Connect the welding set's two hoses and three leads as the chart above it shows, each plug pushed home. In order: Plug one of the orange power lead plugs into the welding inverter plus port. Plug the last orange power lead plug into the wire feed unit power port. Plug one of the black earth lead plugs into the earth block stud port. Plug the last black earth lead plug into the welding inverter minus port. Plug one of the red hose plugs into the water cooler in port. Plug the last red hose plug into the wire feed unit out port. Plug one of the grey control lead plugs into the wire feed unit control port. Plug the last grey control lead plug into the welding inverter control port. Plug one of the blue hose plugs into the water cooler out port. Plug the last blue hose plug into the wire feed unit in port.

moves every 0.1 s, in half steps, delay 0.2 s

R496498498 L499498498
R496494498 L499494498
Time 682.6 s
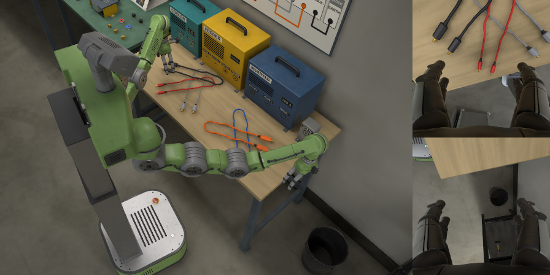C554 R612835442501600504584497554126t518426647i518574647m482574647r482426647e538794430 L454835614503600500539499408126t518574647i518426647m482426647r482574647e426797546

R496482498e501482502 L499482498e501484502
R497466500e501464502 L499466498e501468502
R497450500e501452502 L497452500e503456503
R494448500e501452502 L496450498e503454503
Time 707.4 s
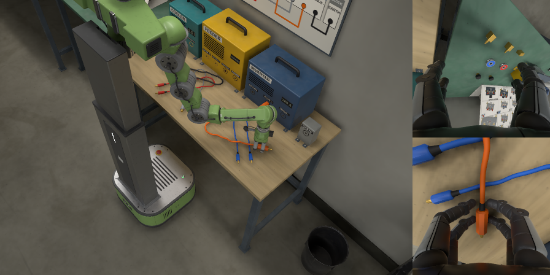C554 R577872506500600500519500598016t519485646i518517646m482520647r482482647e501818517 L392839703493588546407477530126t518574647i518426647m482426647r482574647e406796599

Rt500505500i500494500
Rt500505500i500495500
Rt500501499i500498499m500498499r500503499
Rt500513494i500481491m500480493r500520492
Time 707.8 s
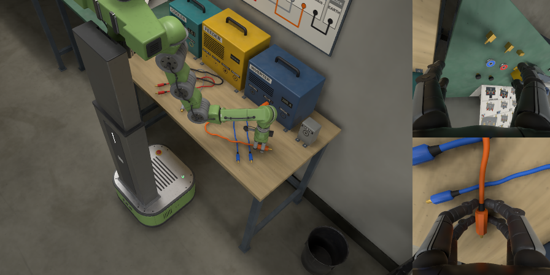C554 R577872506499600500519500598007t519490647i518512647m482520647r482481647e501818517 L392839703493588546407477530126t518574647i518426647m482426647r482574647e406796599

Rt500524486i500465479m500465482r500536481
Rt500531480i500457469m500457473r500544471
hold
hold
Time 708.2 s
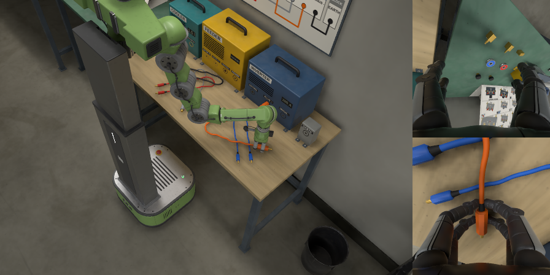C554 R577872506499600500519500598003t519492646i518511646m482517646r482485646e501818517 L392839703493588546407477530126t518574647i518426647m482426647r482574647e406796599

R496470502r500542472
R495438506498498496500
R489412517498492487500
R483402530498486482500
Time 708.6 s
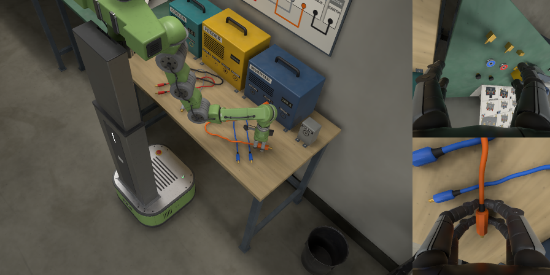C554 R577869506500600500519500598002t519492645i518511646m482517646r482485646e501818517 L392839703493588546407477530126t518574647i518426647m482426647r482574647e406796599

R484398543499482477500
R493400551501480476500
R513406559502476474500
R528412567503474473500
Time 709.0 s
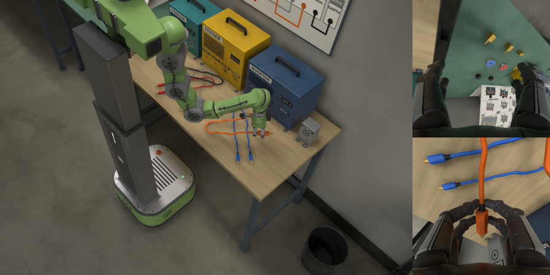C554 R575849513514599499509500600002t519492645i518511646m482517646r482485646e496819518 L392839703493588546407477530126t518574647i518426647m482426647r482574647e406796599

R528418576503474470500
R515426583503474473500
R495442578501478487500
R478456567499480501500
